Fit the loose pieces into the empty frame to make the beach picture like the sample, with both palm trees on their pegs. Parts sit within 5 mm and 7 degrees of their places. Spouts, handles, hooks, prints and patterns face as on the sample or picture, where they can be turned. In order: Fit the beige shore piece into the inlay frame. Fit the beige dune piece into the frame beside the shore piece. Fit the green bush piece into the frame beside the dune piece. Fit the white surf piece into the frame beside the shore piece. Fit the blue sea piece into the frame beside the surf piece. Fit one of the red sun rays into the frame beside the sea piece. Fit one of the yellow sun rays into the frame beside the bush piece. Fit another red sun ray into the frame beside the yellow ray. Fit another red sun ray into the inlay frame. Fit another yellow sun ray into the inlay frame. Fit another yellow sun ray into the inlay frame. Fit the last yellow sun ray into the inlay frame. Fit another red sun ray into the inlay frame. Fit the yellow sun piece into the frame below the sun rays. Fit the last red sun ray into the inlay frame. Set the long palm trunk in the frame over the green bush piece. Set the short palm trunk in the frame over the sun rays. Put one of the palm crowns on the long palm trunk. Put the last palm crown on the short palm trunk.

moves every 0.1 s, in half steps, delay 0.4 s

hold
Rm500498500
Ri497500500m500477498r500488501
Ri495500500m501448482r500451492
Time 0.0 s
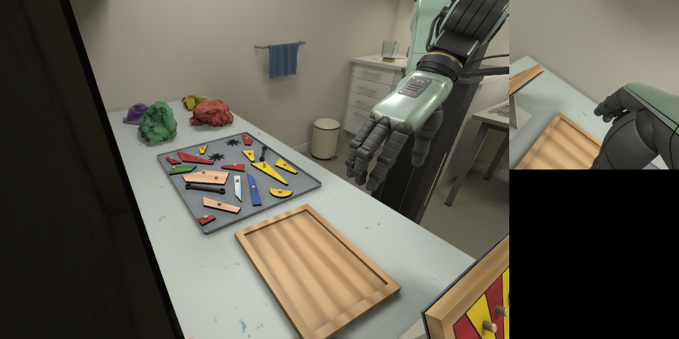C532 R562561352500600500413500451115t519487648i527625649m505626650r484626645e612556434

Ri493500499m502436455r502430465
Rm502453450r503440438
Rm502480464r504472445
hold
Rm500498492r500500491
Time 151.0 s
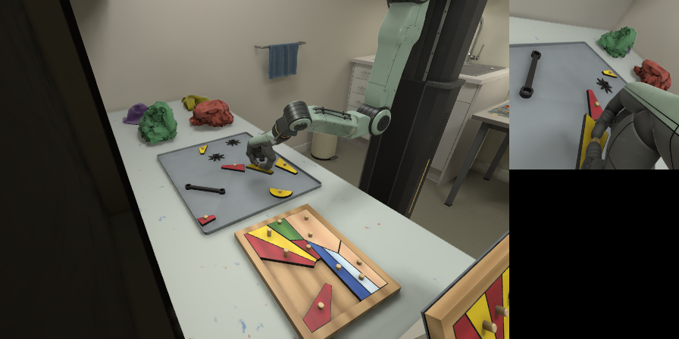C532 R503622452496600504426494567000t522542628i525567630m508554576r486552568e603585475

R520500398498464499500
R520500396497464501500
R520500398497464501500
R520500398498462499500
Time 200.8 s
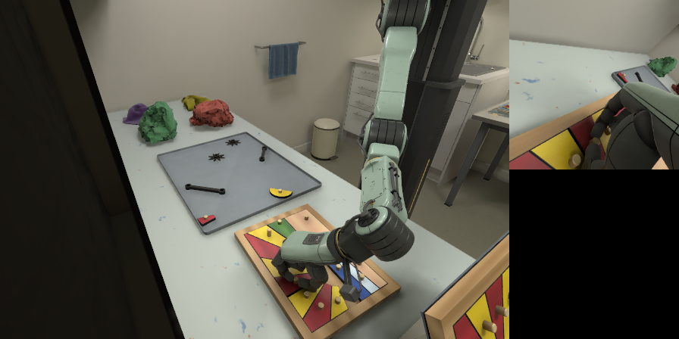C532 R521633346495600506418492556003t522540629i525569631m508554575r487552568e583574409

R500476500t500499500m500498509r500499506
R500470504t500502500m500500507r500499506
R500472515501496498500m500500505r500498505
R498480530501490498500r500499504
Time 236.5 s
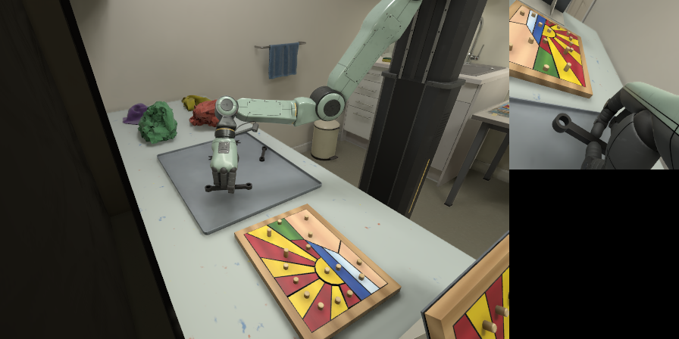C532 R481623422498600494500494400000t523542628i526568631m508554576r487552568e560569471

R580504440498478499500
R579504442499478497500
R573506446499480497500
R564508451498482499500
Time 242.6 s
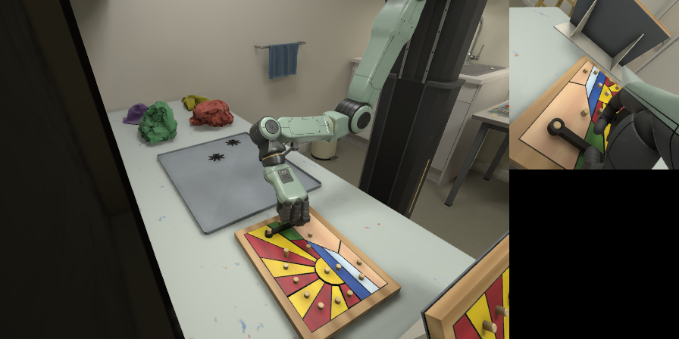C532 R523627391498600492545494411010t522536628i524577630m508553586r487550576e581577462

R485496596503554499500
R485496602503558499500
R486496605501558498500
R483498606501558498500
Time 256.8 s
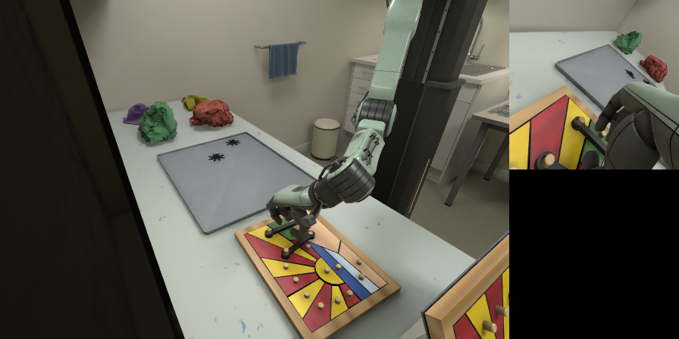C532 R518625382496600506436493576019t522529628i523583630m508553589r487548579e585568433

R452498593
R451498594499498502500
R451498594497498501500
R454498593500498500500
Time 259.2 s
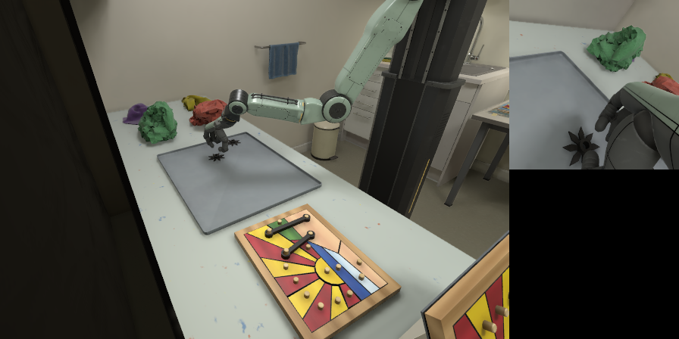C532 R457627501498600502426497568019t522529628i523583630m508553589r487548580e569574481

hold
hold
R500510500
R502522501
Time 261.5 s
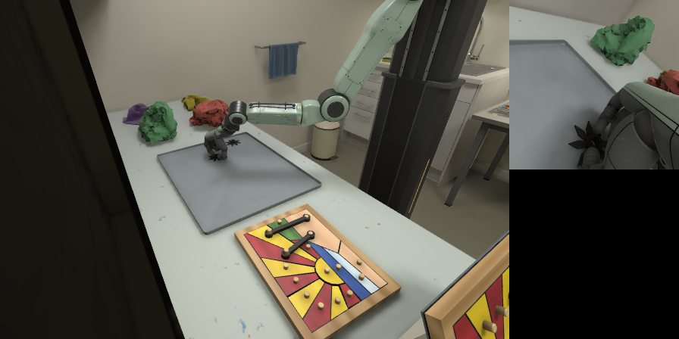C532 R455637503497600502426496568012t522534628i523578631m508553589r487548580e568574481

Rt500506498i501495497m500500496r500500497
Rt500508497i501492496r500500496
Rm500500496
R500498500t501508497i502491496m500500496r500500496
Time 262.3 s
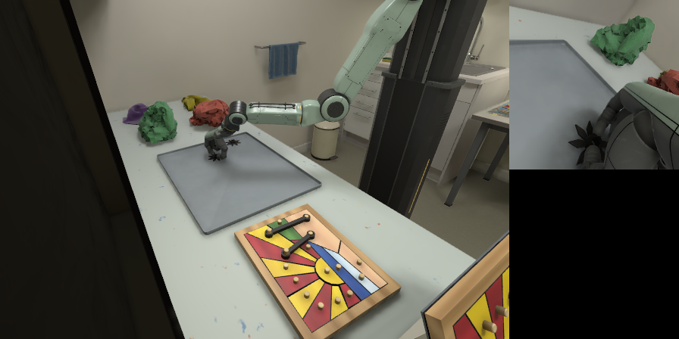C532 R455637503497600502426496568008t522536628i524573630m508553585r487548576e568574481

R502468501m500500497r500501497
R500466500
R500472500m500501498r500501498
R500478500
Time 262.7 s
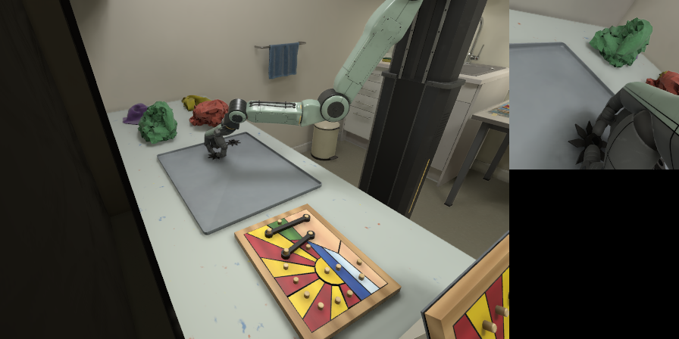C532 R455635503497600502426496568007t523537628i524573630m508553580r487548572e568574481

R500484500m500501499r500502499
hold
R500496500
hold
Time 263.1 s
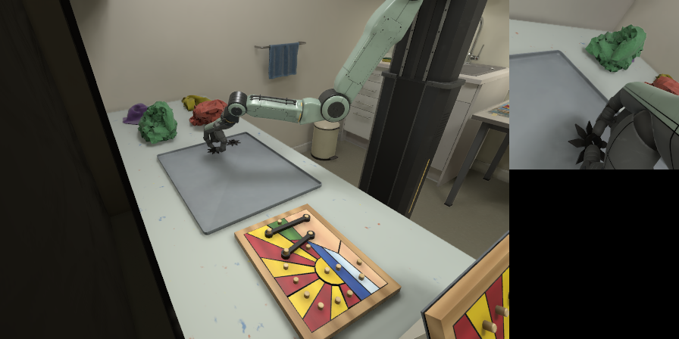C532 R456628503497600502426496568007t523537628i524573630m508553577r487550569e569574481

R500500500
hold
R503500493
R510498476
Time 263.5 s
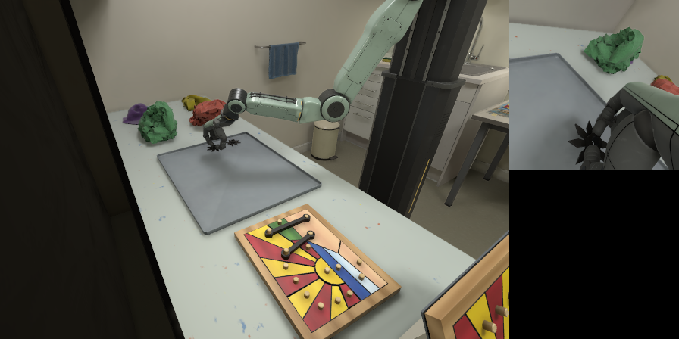C532 R456626503497600502426496568008t523537628i524573630m508554576r487551568e568574481

R519496456
R527492437
R535492423500502500500
R538494412
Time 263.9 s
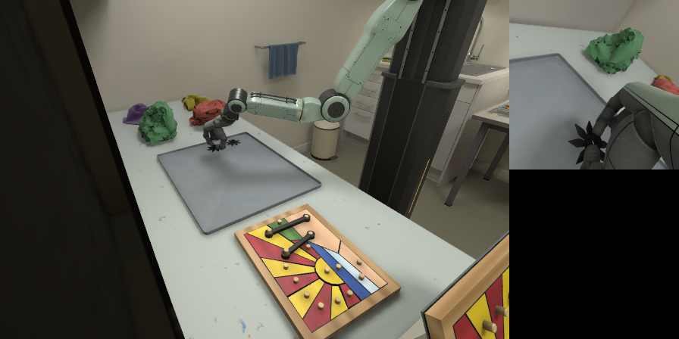C532 R456625502497600502426496568008t523537628i524573630m508554576r487551568e569574481

R539494408501502498500
R539494408
R540494406500502500500
R540496406500502500500
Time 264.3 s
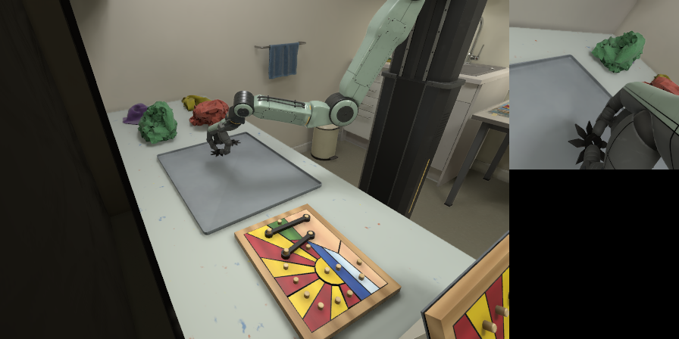C532 R463624487497600503427496568008t523537628i524573630m508554576r487551568e574576477

R539496408501502498500
R540496406501502498500
R540496406
R539498408501502498500
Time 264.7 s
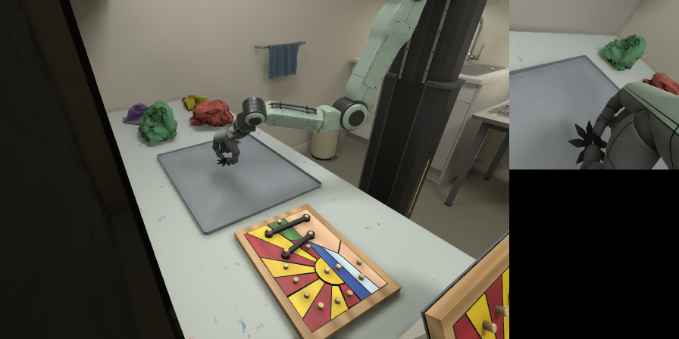C532 R472623466496600504428495569008t523537628i524573630m508554576r487551568e580578471

R539500408
R540500406498502499500
R540500406498502499500
R540500406
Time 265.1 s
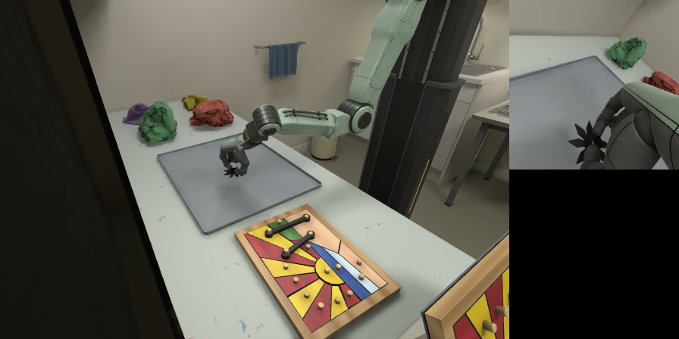C532 R481622446496600505429494570008t523537628i524573630m508554576r487551568e583578465

R537500407
R537502407499502497500
R540504406
R540504406498502499500
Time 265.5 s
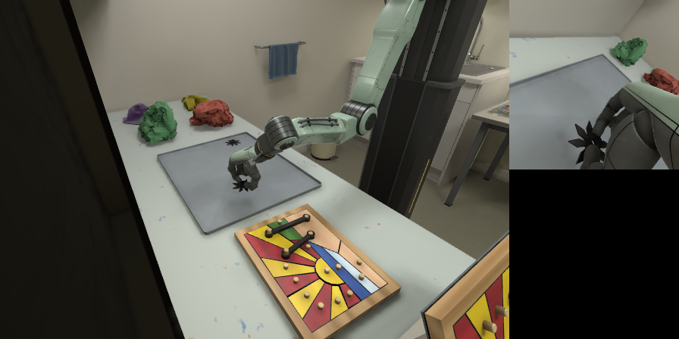C532 R490622425496600505430494572008t523537628i524573630m508554576r487551568e583577458

R538504412
R535504422500502500500
R529506432
R523508447
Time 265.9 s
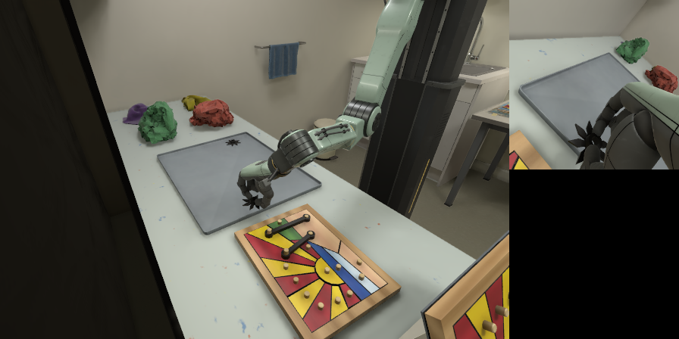C532 R498622404497600505431494572008t523537628i524573630m508554576r487551568e582573447

R515508465
R509508480
R505506489
R502502496498500499500
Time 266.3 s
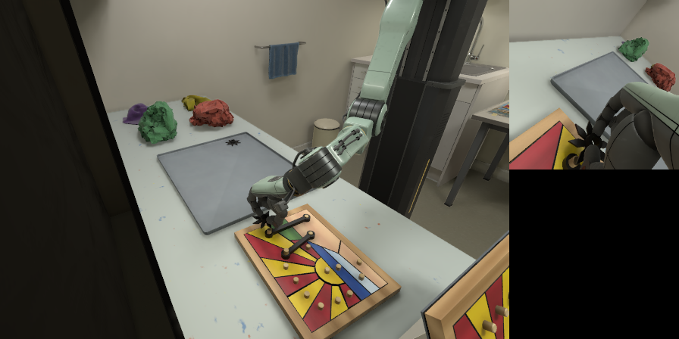C532 R506624387496600506432493573008t523537628i524573630m508554576r487551568e581568436

hold
hold
hold
R499502502501502498500
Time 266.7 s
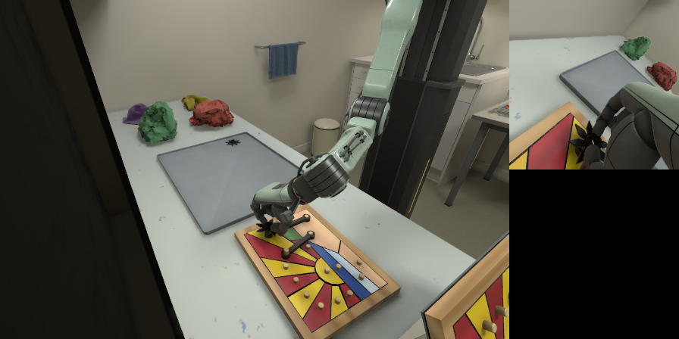C532 R508625383496600505432494573008t523537628i524573630m508554576r487551568e581566432

R501504503t499507498i501490496r500500499
R499504502
R500504500
hold
hold
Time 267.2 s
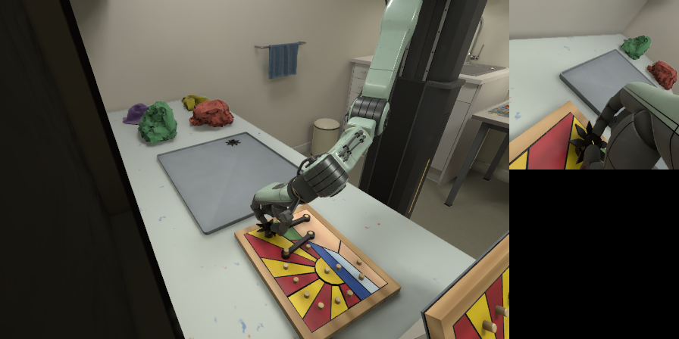C532 R508626383497600505433494574008t523537628i524573630m508554576r487551568e580566432

hold
hold
R500500500499502502500
R500502500
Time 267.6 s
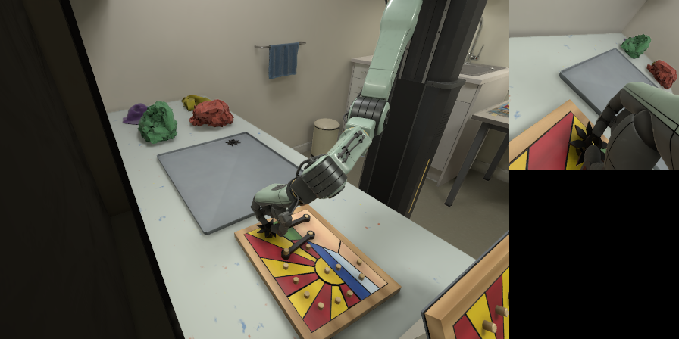C532 R508626383497600505433494574008t522537629i524573631m508554576r487551567e580566432

R502508501499500502500
R500510500
R500510500
R500508500
R500508500
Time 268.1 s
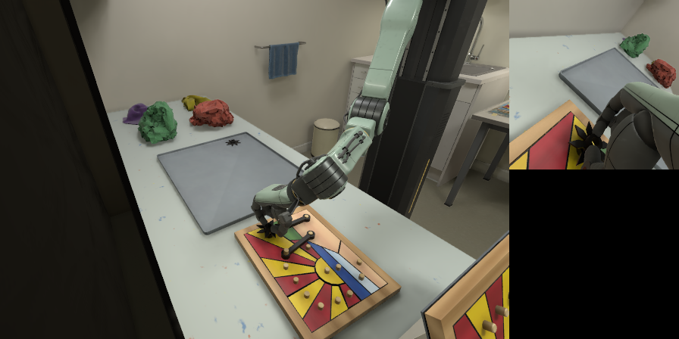C532 R508627383496600505434494575008t522537629i524573631m508554576r487551567e580566432

R500506500
R500504500
hold
hold
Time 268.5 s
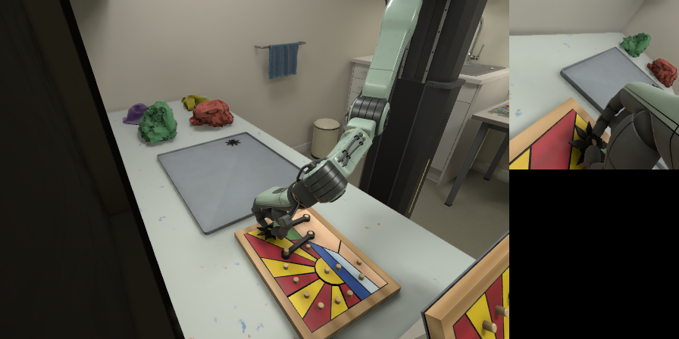C532 R508629383496600505434494575008t522537629i524573631m508554576r487551567e580566432

Rt500506498i501492496
R500498500t500502499i501497498
Rt500499500i500501500
R500498500
Rt500499500i500501500
Rt500499500
Rt500497501i499502500
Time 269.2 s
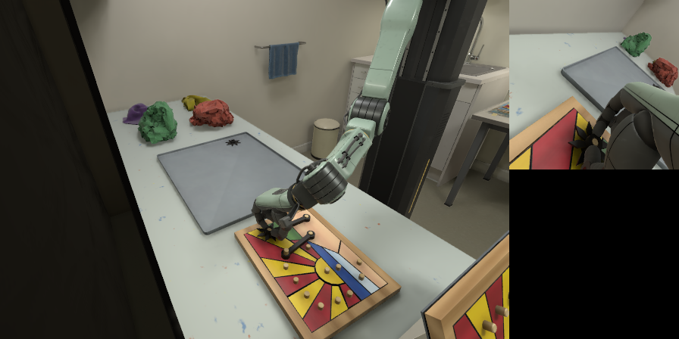C532 R508630383496600505434494575008t522536629i524573631m508554576r487551567e580566432

R500496500t500493500i499508499m500499503r500499503
R500492500t500493500i499509499m500498508r500497507
R500488500t500496499i499506499m500498509r500497508
R498486504t501500500m500499508r500498507
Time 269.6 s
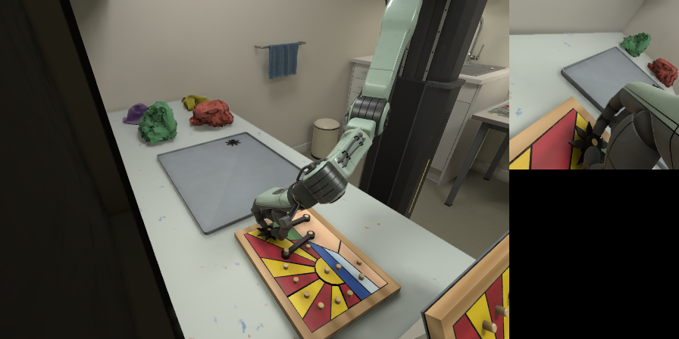C532 R508629383496600505434494575011t522535629i524575631m508554576r487551567e580566432

R497486518m500501506r500500506
R491488535t500501500m500501504
R486492559500498500500t500501500
R481494581500496500500r500500501
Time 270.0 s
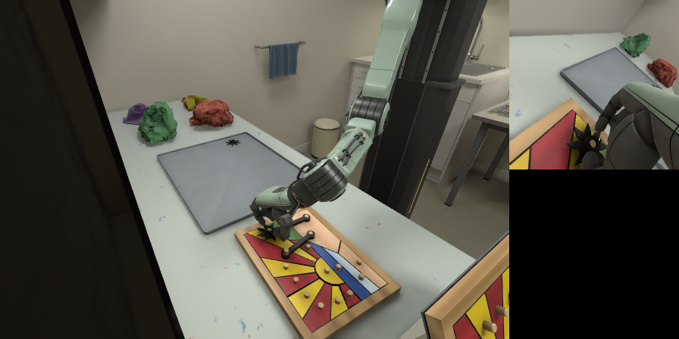C532 R508628383496600505434494575021t522528629i523583630m508552583r487549573e581566432

R477494595498496499500
R477494599500496500500
R477496601500496500500
R477498601500496500500
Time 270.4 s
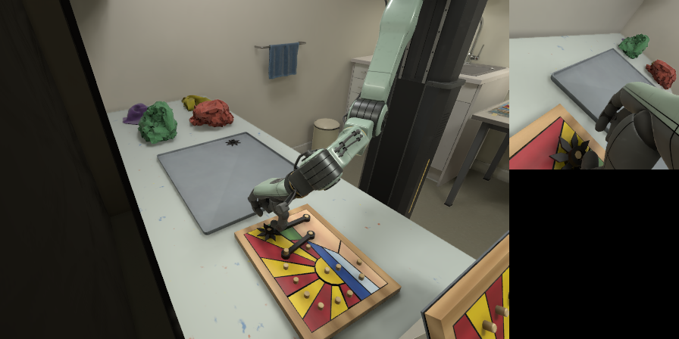C532 R506625391496600504433494574020t522529629i523583630m508553589r487548579e582570438

R477498601502496501500
R476498603502496501500
R476498603500496500500
R477498601500496500500
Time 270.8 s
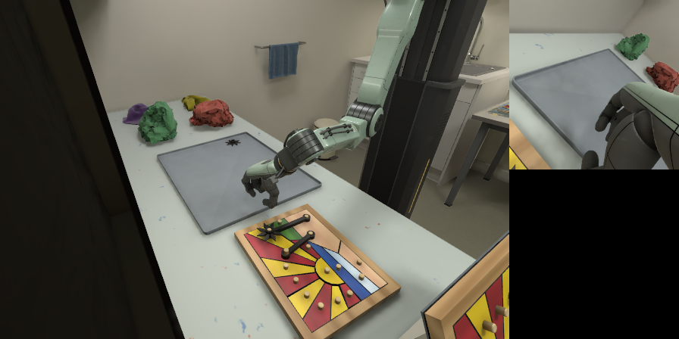C532 R501624412497600503431496572020t522529629i523583630m508553589r487548580e586577453

R477498601502496501500
R477498601502496501500
R476500603
R476500603500496500500
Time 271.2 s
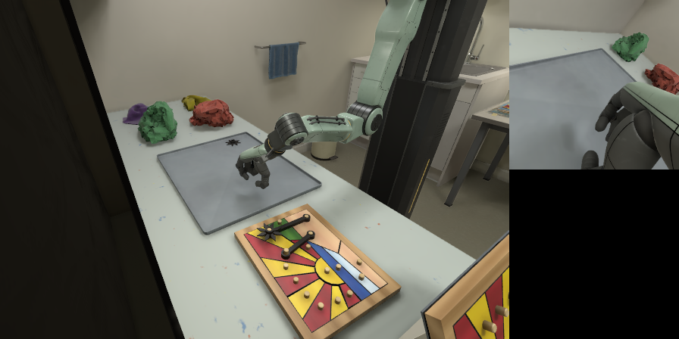C532 R495623435497600502428496569020t522529629i523583630m508553589r487548580e591580465

R475500600
R475502600501496503500
R477502601501496503500
R476502603502496501500
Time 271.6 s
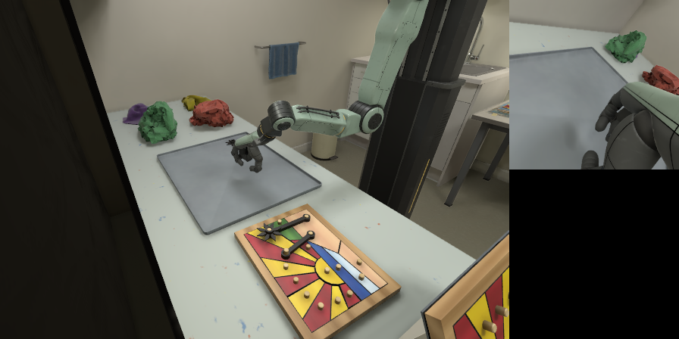C532 R490623458498600502426497567020t522529629i523583630m508553589r487548580e595582473

R474502602502496501500
R475504600
R475504600502496501500
R475504600
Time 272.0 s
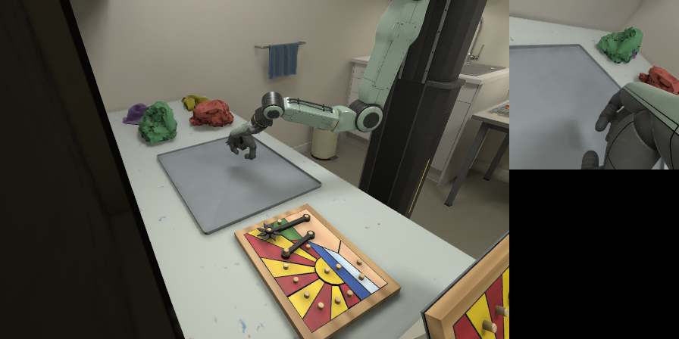C532 R485623481498600502424497564020t522529629i523583630m508553589r487548580e596582477

R477504601499496502500
R475504600499496502500
R477506595502496501500
R479508585
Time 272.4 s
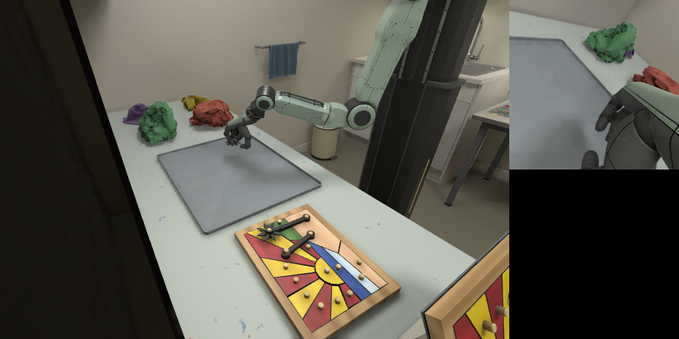C532 R479624504498600502421497562020t522529629i523583630m508553589r487548580e592581481

R483510565502498501500
R487510547
R492508529
R496508516
